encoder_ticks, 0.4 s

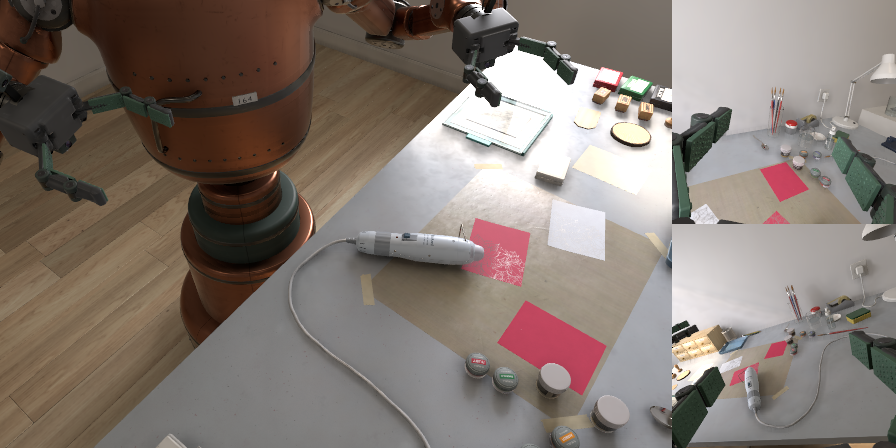R joints 15 41 5 138 -97 54 -8, 444 -74 308, 50 85 -16, 85 -52 -13, 138. L joints -39 26 61 143 -104 34 -16, 361 507 310, 98 17 -7, 16 -98 -12, 118. Torso joints 319. Camera 987 106 719, -68 10 -73, 15 99 0
2216,2519,2102,3622,939,2666,1958,138,1603,2345,2740,3674,863,2435,1867,118,319

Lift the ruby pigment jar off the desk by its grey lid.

2216,2519,2102,3622,939,2666,1957,138,1823,2412,2630,3650,603,2633,2049,59,319
